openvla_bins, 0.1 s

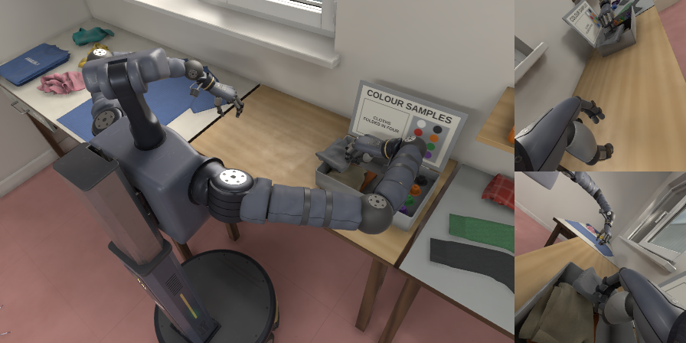R 323 -37 1215, -19 44 88, -74 -65 16, 0, tips 17 44 122, 24 58 125, 6 57 124, -10 43 56, -22 42 51. L -109 -230 1433, 12 66 74, -99 2 14, 46, tips 15 -16 124, 24 -77 125, 6 -77 125, -10 -41 65, -21 -39 59. Base. Camera 1006, -11 -66 -75

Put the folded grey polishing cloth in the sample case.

131 130 127 128 128 128 0 128 128 128 128 128 128 128 128 128 128 128 128 128 128 128 128 128 128 128 128 128 122 128 128 128 128 128 128 128 128 128 128 128 128 128 128 128 128 128 128
